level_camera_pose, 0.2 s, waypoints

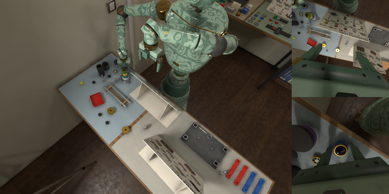R -166 1145 937, 1 100 0, 100 -1 1, 58. L 35 648 565, 0 100 0, 75 0 -66, 110. Base. Camera 1941, 2 87 49, 100 -2 0
R459786484501600500600499501058 L509662391500600500575500434110 B500500500

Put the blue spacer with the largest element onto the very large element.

R459786484501600500600499501052
